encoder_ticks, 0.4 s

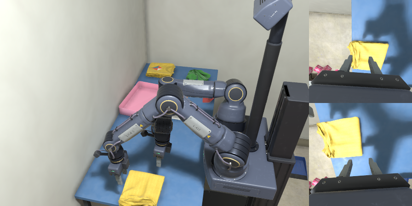R joints -4 91 72 93 -94 93 100, 377 132 153, 8 -1 -100, -5 -100 0, 50. L joints -12 50 -30 84 2 52 -11, 525 265 152, -8 0 -100, -4 -100 0, 49. Torso joints 572. Base. Camera 179 990 1159, 20 -77 -60, -97 -22 -3
2000,3084,2868,3105,980,3107,3182,50,1911,2617,1711,2999,2071,2642,1920,49,572,0,0,2048

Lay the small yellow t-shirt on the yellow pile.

2021,3076,2867,3116,982,3102,3171,50,1904,2606,1708,3024,2067,2625,1922,49,572,0,0,2048
